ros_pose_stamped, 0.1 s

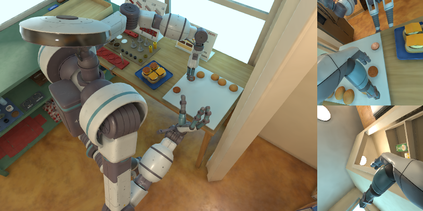R 325 -288 1249, 48 34 81, -7 -91 42, 119, tips 21 -14 152, 30 130 154, 6 130 154. L 701 58 921, 20 13 -97, 80 55 23, 110, tips 21 7 153, 33 -123 155, 9 -123 155. Base. Camera -79 -601 1998, 32 45 -83, 77 -64 -5
right_pose: {position: {x: 0.3253, y: -0.2875, z: 1.2495}, orientation: {x: 0.234, y: 0.200, z: 0.948, w: 0.085}}
right_gripper: {position: 0.1190}
right_thumb: {thumb_x: 0.0214, thumb_y: -0.0136, thumb_z: 0.1519}
right_index: {index_x: 0.0299, index_y: 0.1297, index_z: 0.1536}
right_middle: {middle_x: 0.0058, middle_y: 0.1303, middle_z: 0.1545}
left_pose: {position: {x: 0.7007, y: 0.0584, z: 0.9213}, orientation: {x: 0.462, y: 0.879, z: 0.104, w: 0.056}}
left_gripper: {position: 0.1101}
left_thumb: {thumb_x: 0.0209, thumb_y: 0.0072, thumb_z: 0.1533}
left_index: {index_x: 0.0335, index_y: -0.1232, index_z: 0.1546}
left_middle: {middle_x: 0.0092, middle_y: -0.1233, middle_z: 0.1548}
base: {forward: 0.0000, left: 0.0000, turn_left: 0.000}

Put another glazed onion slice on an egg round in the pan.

right_pose: {position: {x: 0.3256, y: -0.2876, z: 1.2493}, orientation: {x: 0.234, y: 0.200, z: 0.948, w: 0.085}}
right_thumb: {thumb_x: 0.0212, thumb_y: -0.0135, thumb_z: 0.1519}
right_index: {index_x: 0.0300, index_y: 0.1295, index_z: 0.1536}
right_middle: {middle_x: 0.0057, middle_y: 0.1302, middle_z: 0.1545}
left_pose: {position: {x: 0.7017, y: 0.0582, z: 0.9054}, orientation: {x: 0.458, y: 0.880, z: 0.109, w: 0.056}}
left_thumb: {thumb_x: 0.0209, thumb_y: 0.0066, thumb_z: 0.1533}
left_index: {index_x: 0.0332, index_y: -0.1227, index_z: 0.1545}
left_middle: {middle_x: 0.0091, middle_y: -0.1227, middle_z: 0.1548}
base: {forward: -0.0001, left: 0.0000, turn_left: 0.000}
